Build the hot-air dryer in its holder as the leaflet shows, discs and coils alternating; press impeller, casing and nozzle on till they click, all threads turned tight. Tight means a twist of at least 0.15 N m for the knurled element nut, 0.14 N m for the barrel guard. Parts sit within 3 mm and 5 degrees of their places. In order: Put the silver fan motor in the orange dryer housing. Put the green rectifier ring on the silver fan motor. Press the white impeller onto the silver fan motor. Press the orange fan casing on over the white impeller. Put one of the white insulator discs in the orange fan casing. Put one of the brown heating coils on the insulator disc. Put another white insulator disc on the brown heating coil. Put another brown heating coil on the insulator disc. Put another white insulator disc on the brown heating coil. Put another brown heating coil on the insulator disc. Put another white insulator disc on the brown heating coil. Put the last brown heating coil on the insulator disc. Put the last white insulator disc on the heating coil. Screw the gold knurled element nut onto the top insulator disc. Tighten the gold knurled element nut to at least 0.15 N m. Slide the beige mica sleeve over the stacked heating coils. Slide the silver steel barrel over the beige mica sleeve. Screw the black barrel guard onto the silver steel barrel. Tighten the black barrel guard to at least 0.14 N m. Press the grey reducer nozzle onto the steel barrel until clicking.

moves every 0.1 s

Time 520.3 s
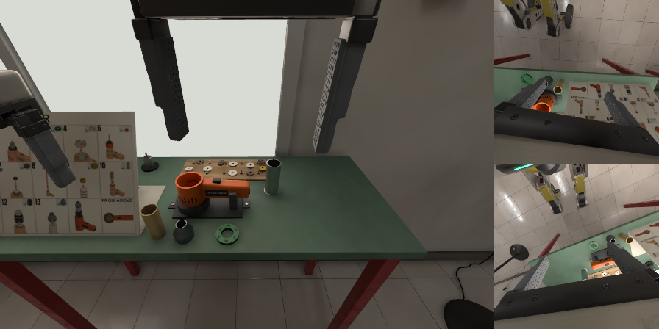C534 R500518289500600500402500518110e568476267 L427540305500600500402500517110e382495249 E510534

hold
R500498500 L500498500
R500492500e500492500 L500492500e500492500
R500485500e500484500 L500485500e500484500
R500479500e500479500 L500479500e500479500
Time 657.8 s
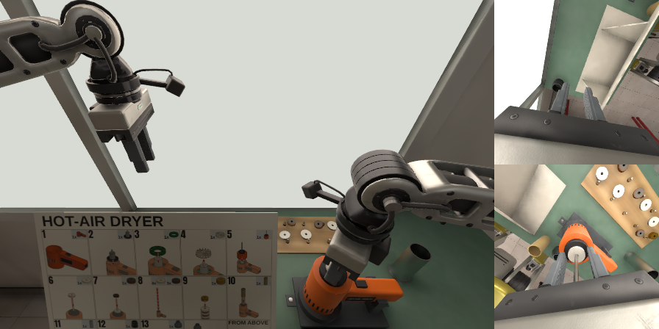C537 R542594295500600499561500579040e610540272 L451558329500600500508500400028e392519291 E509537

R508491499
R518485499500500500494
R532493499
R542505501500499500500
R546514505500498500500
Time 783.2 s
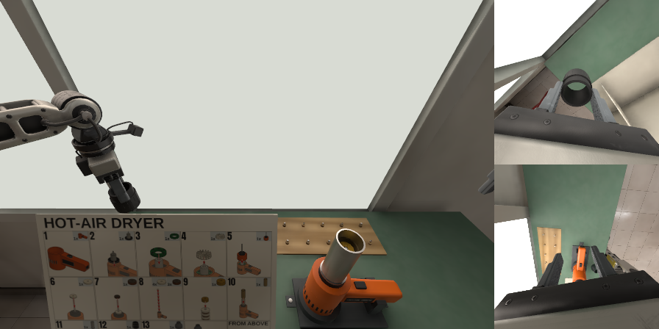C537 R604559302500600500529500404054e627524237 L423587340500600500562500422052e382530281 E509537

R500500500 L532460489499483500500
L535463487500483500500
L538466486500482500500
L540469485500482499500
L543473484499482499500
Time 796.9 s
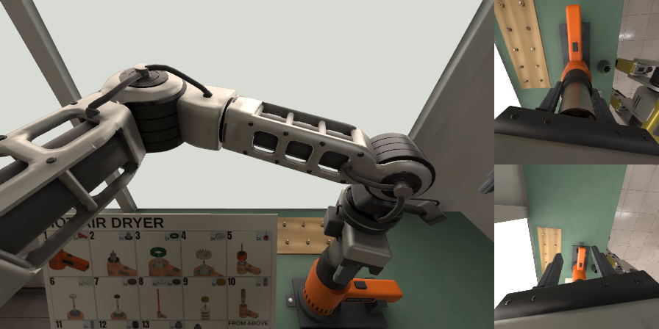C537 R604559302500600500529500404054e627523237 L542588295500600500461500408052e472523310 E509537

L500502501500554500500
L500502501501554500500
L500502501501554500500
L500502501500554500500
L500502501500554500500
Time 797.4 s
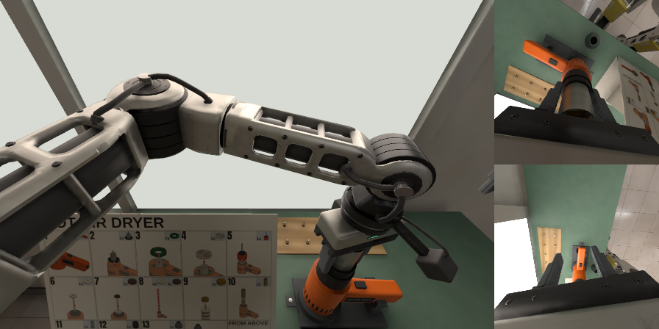C537 R604559302500600500529500404054e628523237 L542588295500600499401500485052e472525311 E509537

L500502501501554500500
L500502501501554500500
L500502501500554500500
L500502501500554500500
L501502501500554500500
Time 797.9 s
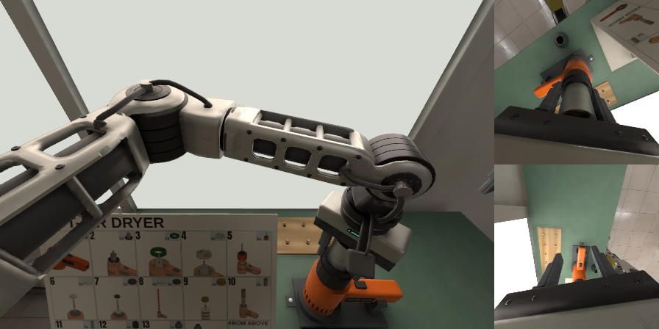C537 R604559302500600500529500404054e628523237 L541589295500600500435500576052e471527311 E509537

L501502501500554500500
L501502501500550499500
L501502500500531499500
L501502500500511500500
hold
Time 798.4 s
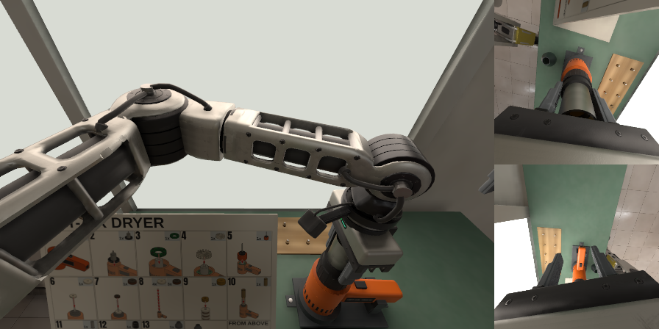C537 R604559302500600500529500404054e628523237 L541589295500600500498500600052e471528311 E509537

hold
L501502500500500500510
L501502500500500500507
L501501500500496500500
L500499500500478499500
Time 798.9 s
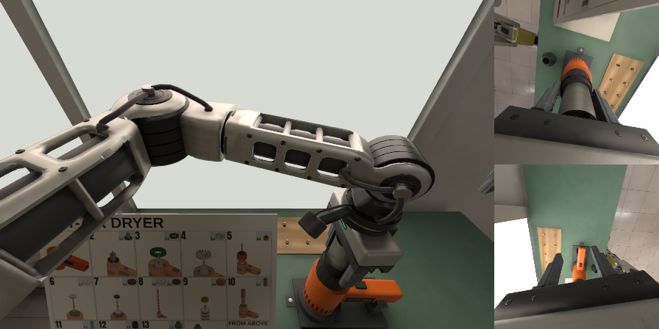C537 R604559302500600500529500404054e627523237 L541589295500600500497500600059e472528311 E509537

L500499500500458499500e499494500
L500499500500450500500
L500499500500448500500
L500499500500448500500
L500499500500448500500
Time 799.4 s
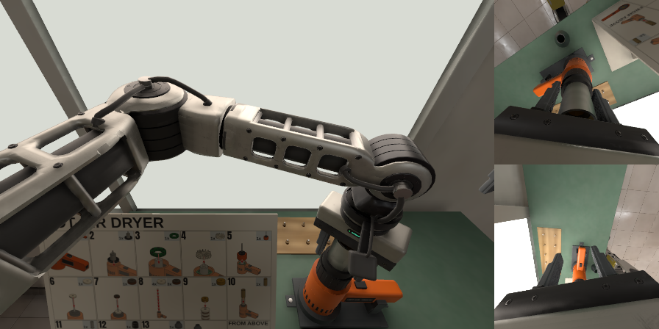C537 R604559302500600500529500404054e627523237 L541588295500600500420500560059e471526311 E509537

L500500500500448500500
L500500500500448500500
L500500500499448500500
L500500500499448500500
L500500500500448500500
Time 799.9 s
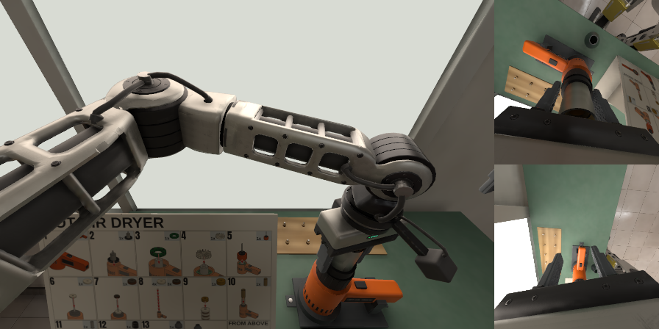C537 R604559302500600500529500404054e627523237 L542588295500600500406500467059e472525311 E509537

L500500500501449500500
L500500500500449500500
L500500500500448500500
L500500500500448500500
L500500500500448500500
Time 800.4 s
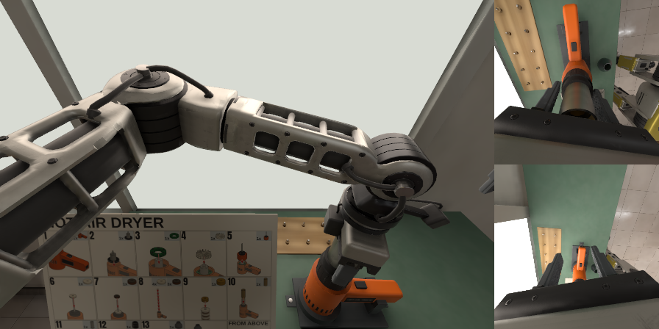C537 R604559302500600500529500404054e627523237 L542588295500600500475500403059e472523310 E509537

L500500500500448500500
L500500500500448500500e500493499
L500500500500448500500
L500500500500452500500
L500500500500470500500
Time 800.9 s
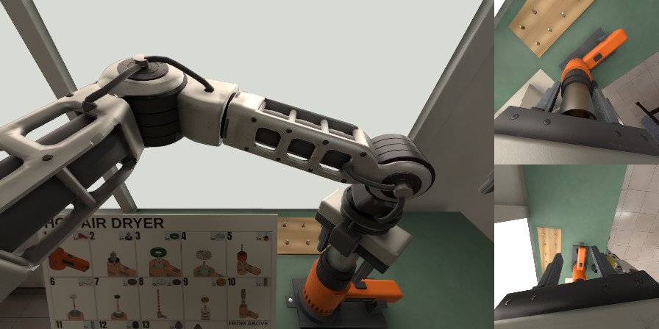C537 R604559302500600500529500404054e627523237 L542589295500600500565500424059e472520310 E509537

L500500500500489500500
hold
hold
L500500500500501500496
hold
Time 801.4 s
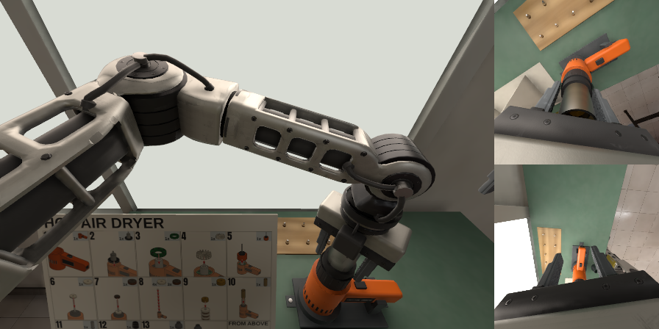C537 R604559302500600500529500404054e627523237 L542589295500600500572500431055e472520310 E509537

L500500500500500500496
hold
L500500500500500500496
hold
L500500500500503500496
L500501500500521500505
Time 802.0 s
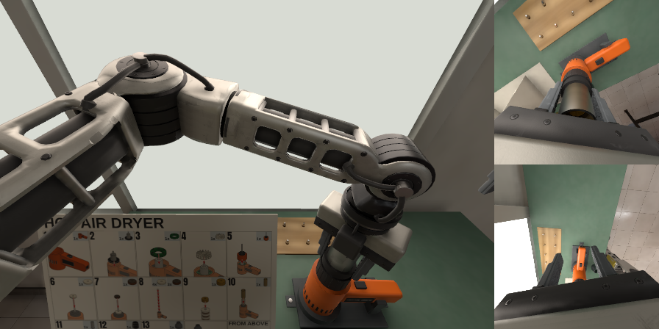C537 R604559302500600500529500404054e627523237 L542589295500600500571500429052e472520310 E509537

L500501500500540500500
L499502500500548500500
L499502500500549500500
L499502500500549500500
L500502500500549500500
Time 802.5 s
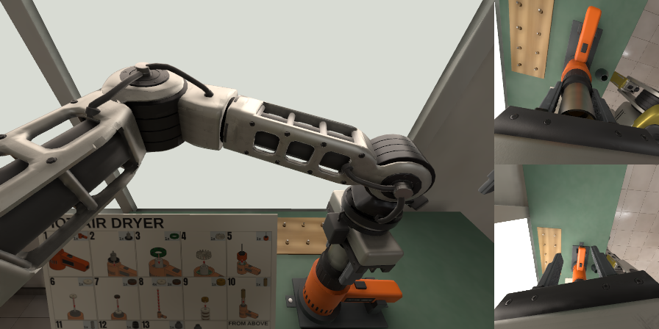C537 R604559302500600500529500404054e627523237 L542589295500600500494500400052e472522310 E509537

L500502501500550500500
L499502501500550500500
L499502501500549500500
L500502501500549500500
L500502501500550500500
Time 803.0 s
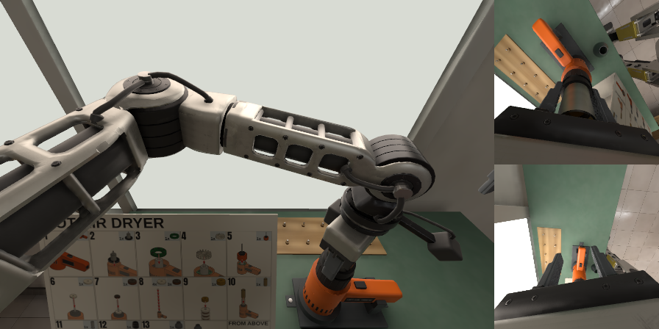C537 R604559302500600500529500404054e628523237 L542589295500600500416500446052e472525311 E509537

L500502501500550500500
L500502501500549500500
L500502501500549499500
L500502501500549499500
L500502501500550500500
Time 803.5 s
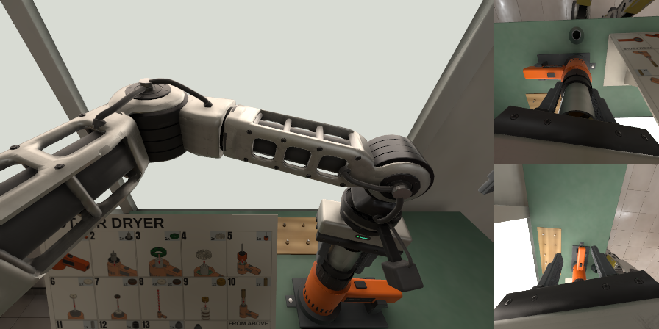C537 R604559302500600500529500404054e628523237 L541589295500600500406500535052e471527311 E509537

L501502501500550500500
L501502501500547500500
L501502500500536499500
L501502500500524499500
L501502500500513500500
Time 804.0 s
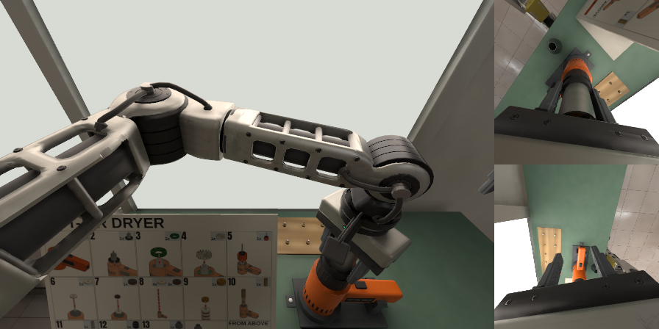C537 R604559302500600500529500404054e628523237 L541589295500600500454500589052e471528311 E509537

hold
hold
L500502500500501500511
hold
hold
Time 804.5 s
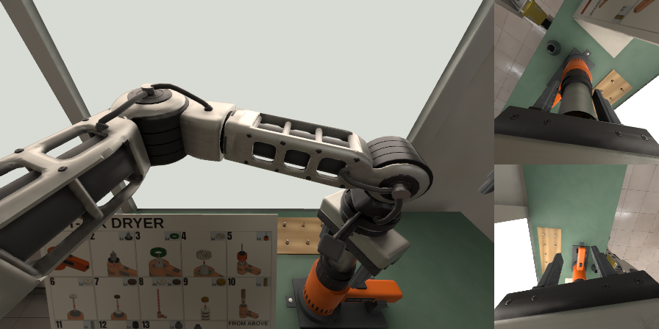C537 R604559302500600500529500404054e627523237 L541590295500600500457500590063e471528311 E509537

hold
hold
hold
L500484500
L500467500
L500455500e499473497
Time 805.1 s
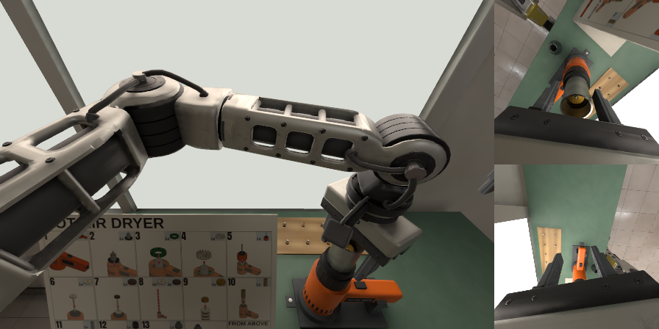C537 R604559302500600500529500404054e628523237 L541580295500600500458500591063e471525311 E509537

L500450500500500500496
L500448500
L500448500500499500500
L500448499500497500500
L501448499500495500500
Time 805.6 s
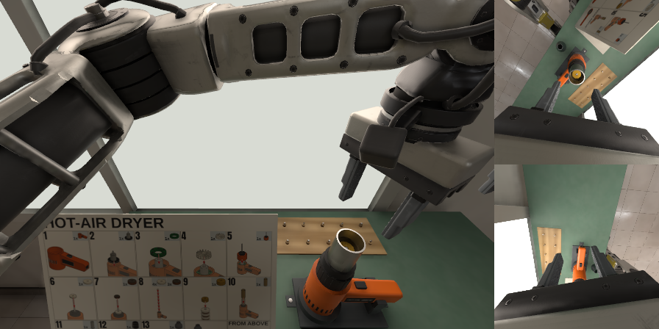C537 R604559302500600500529500404054e627523237 L541551295500600500455500589059e471510308 E509537

L500448498500495500500e503467486
L500453494500495501500e502464482
L499475483500495500500
L499501472500495500500
L499521465500495500500
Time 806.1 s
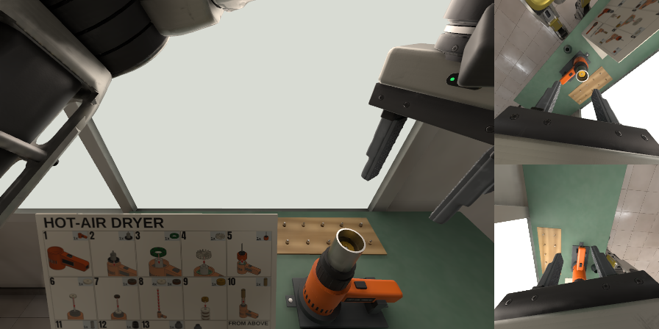C537 R604559302500600500529500404054e628523237 L541538286500600500447500585059e472497301 E509537

L499532462500495500500
L499537464500495500500
L499540469500495500500
L499545480499495500500e507512503
L499550491499495500500
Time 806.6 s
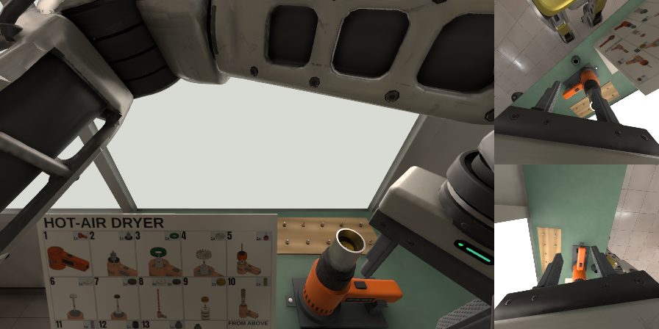C537 R604559302500600500529500404054e627523237 L540561270500600500439500579059e476502302 E509537

L500552497500495500500e507525508
L500552498500495500500
L500552498500495500500
L500552499500495500500
L500552500500495499500
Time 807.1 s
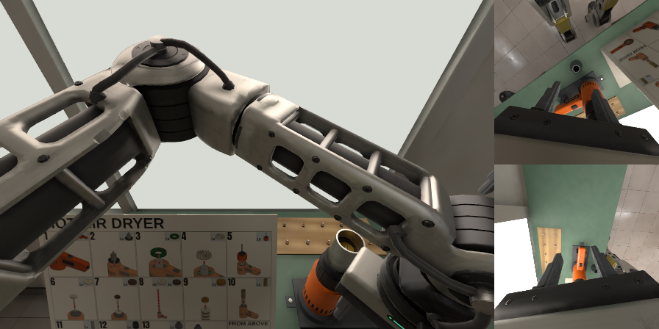C537 R604560302500600500529500404054e627524237 L540590269499600500431499572059e480516305 E509537

L500552500500495499500
L500551499500495500500
L500549500500495500500
L500541500500495500500e504529500
L500531500500495499500e499529501
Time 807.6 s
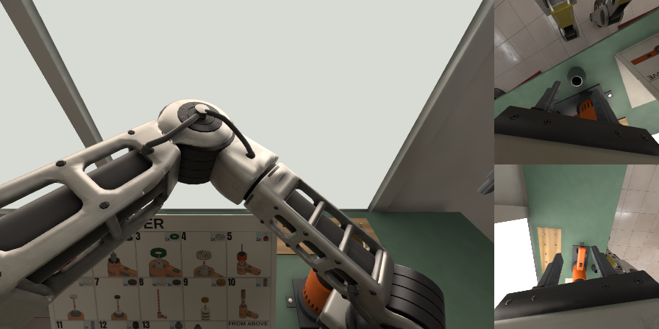C537 R604560302500600500529500404054e627524237 L540616269500600500425500566059e484531305 E509537

L499517500e498518501
L500505500500499500500
hold
L500499500
hold
hold
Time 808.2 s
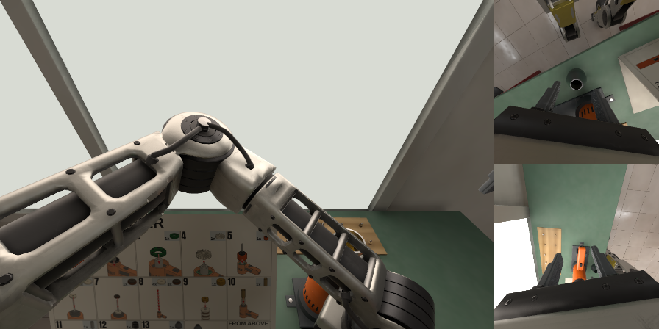C537 R604559302500600500529500404054e627523237 L540618269500600500423500564059e484535305 E509537

L500509501e497512501
L500519501e496525500
L500528500e494536498
L500532500e497534495
L500525500e498524495
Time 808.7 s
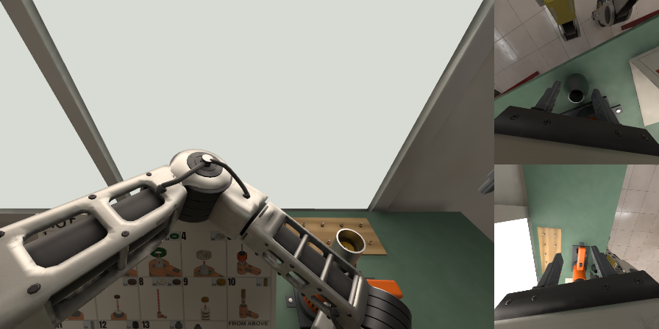C537 R604559302500600500529500404054e628523237 L540630269500600500423500564059e482548304 E509537

L500514500e498515497
L500508500e497511498
L500505500e498510498
Le497505500
hold
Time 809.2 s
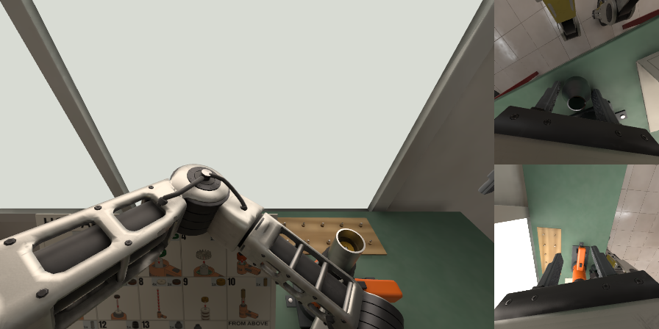C537 R604559302500600500529500404054e627523237 L540634269500600500423500564059e481554303 E509537

hold
L499500499500500500496
hold
L500500500500500500496
hold
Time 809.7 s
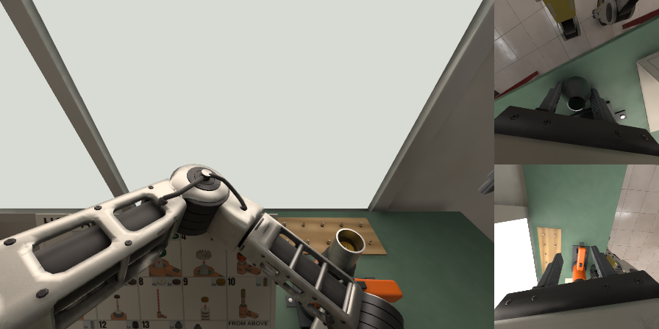C537 R604559302500600500529500404054e627523237 L540634270500600500423500564051e481554303 E509537

L500500499500500500496
hold
L500499499499500500496
hold
L499500500500500500500
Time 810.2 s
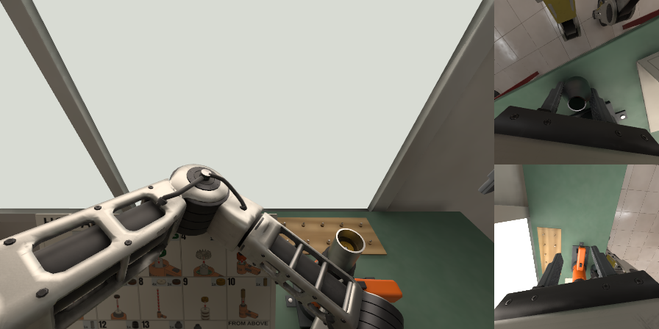C537 R604559302500600500529500404054e627523237 L540633269500600500423500564048e481554303 E509537

hold
hold
hold
L500485500
L500468500
L500457501
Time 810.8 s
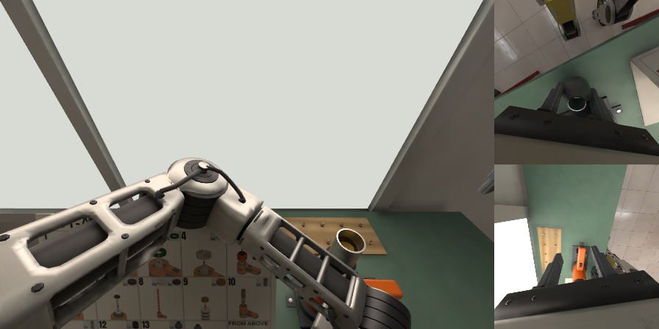C537 R604559302500600500529500404054e628523237 L540627269500600500423500564048e481551304 E509537

L500453501
L500450501
L500450502
L500451503
L500451504
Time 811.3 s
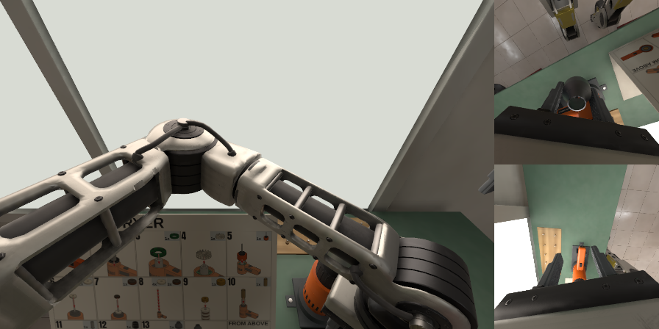C537 R604559302500600500529500404054e627523237 L540600270500600500423500564048e479536308 E509537

L500450505
L501451507
L501452509
L501453513
L501456520
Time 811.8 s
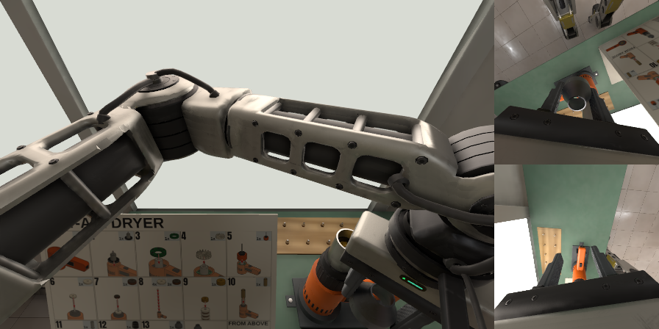C537 R604559302500600500529500404054e627523237 L541573275500600500423500564048e477523308 E509537

L501461527
L502474536
L502488541
L501504533
L501514521
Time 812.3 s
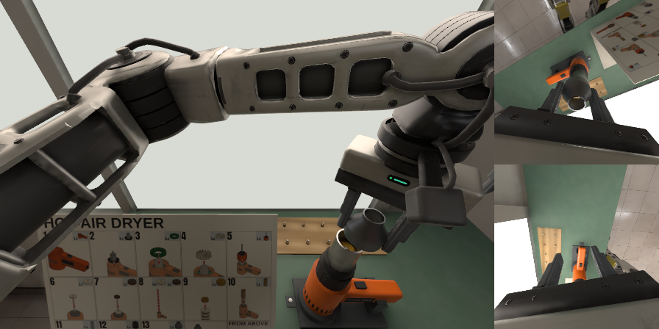C537 R604559302500600500529500404054e627523237 L541562293500600499423500564048e472519309 E509537

L501511509
L500504502
L500501500
hold
L500501500499500501490
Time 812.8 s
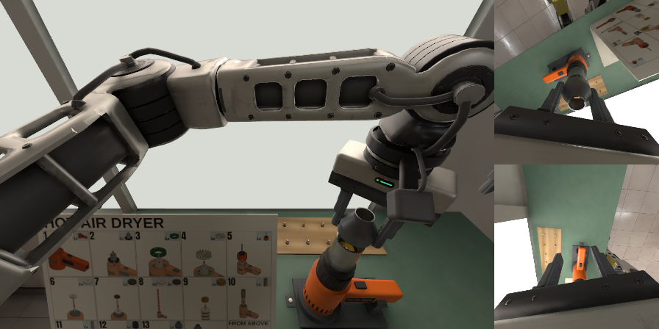C537 R604559302500600500529500404054e627523237 L542565295500600500423500564048e472520310 E509537

L501504500496500504500
L501508501492500507500
L501507501489500508500e512499495
L501504501490500508500e510493494
L501503501494500505500e508492495
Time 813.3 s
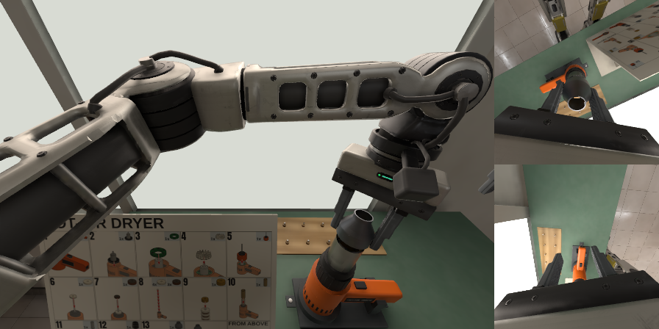C537 R604559302500600500529500404054e627524237 L542568296487598485423500564047e477521308 E509537

L500504500
L499503500
L499502499501500499500
L499502498502500498500
L499502499503500498500
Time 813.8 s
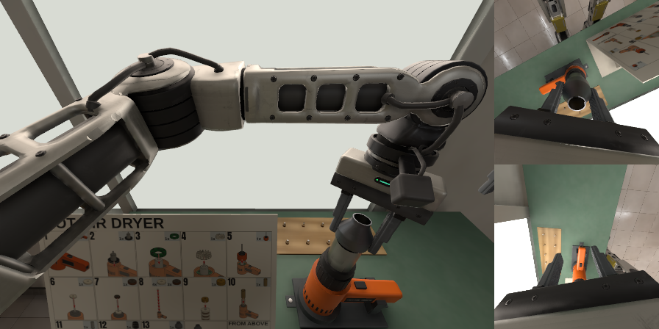C537 R604559302500600500529500404054e627523237 L542570295488598486424500565047e477520308 E509537

L499501499505500496500
L499502499508501493500
L500502500509506492500
L500502500508511493500
L500501500504515496500
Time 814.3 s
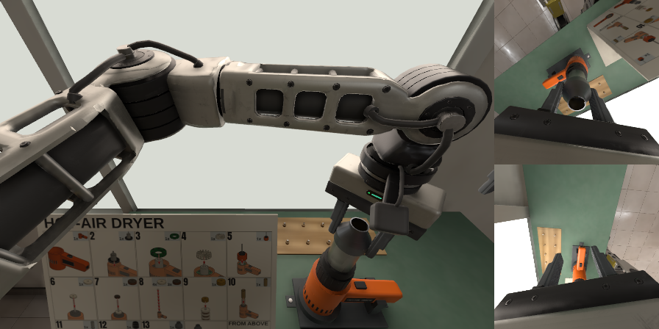C537 R604559302500600500529500404054e628523237 L542571295500600500432500573047e472518310 E509537

L500501500501517499500
L501502500500518500500e500500500
L501502500500517500500
L500502500500511500500
hold
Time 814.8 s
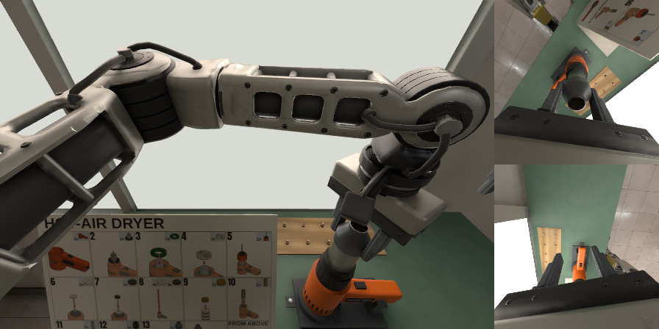C537 R604560302500600500529500404054e628524237 L542571295500600500453500588047e471518310 E509537

hold
L500505500
L500509500
L500511500
L500510500
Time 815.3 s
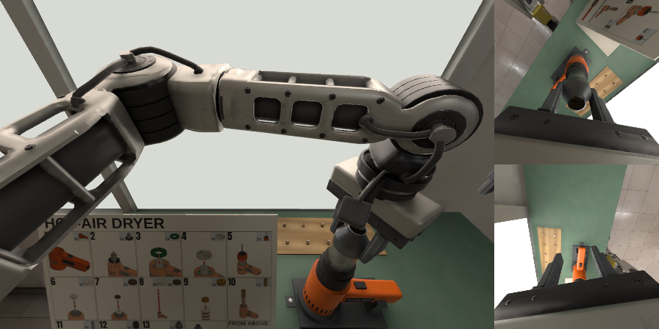C537 R604559302500600500529500404054e628524237 L542573295500600500454500589047e471519310 E509537

L500511500
L500512500
hold
hold
L500504500
L500500500
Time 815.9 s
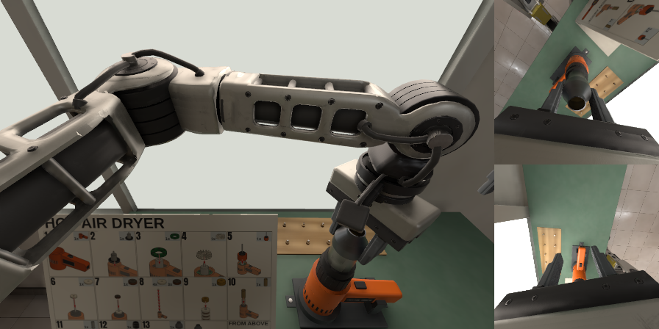C537 R604560302500600500529500404054e628524237 L542574295500600500454500589047e471520310 E509537

L500497500
L500494500
hold
hold
hold
L500500500
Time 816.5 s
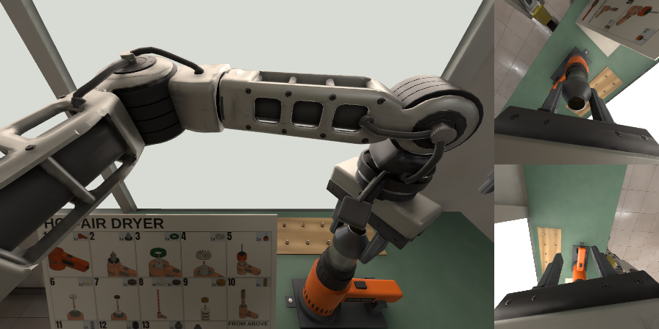C537 R604559302500600500529500404054e627523236 L542573295500600500453500588047e471519310 E509537

L500503500
hold
L499501500500500500512
hold
hold
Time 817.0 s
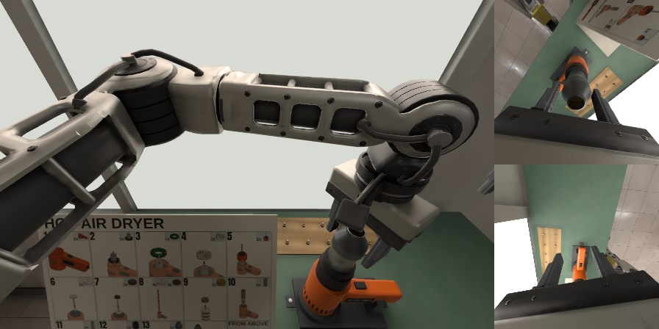C537 R604560302500600500529500404054e628523237 L542574295500600500453500588059e471520310 E509537

hold
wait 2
L500483500
L499467500500500500540
L490459498500500500540
L478460496500500500540
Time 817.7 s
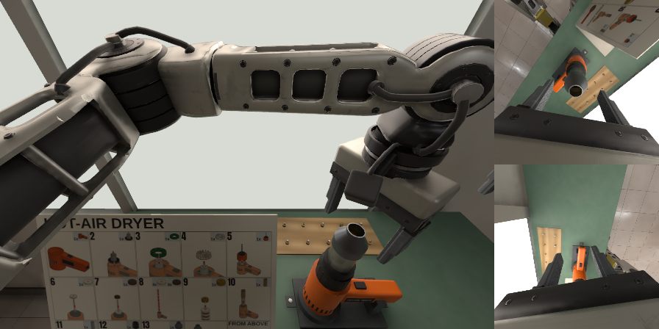C537 R604560302500600500529500404054e627524237 L540562295500600500453500588098e469514310 E509537

L464469495500500500512
L454480494
L450488494
L451493493e454497503
L459499494e461499501
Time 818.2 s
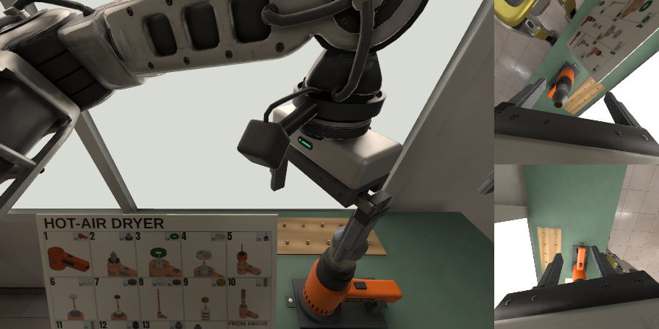C537 R604559302500600500529500404054e628524236 L516551292501600500453500588110e448509312 E509537

L469504495
L483505497
hold
hold
hold
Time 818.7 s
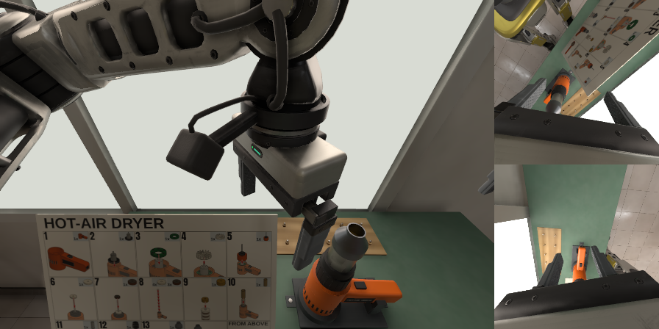C537 R604560302500600500529500404054e627524237 L508552291500600500453500588110e440511312 E509537

hold
hold
hold
hold
hold
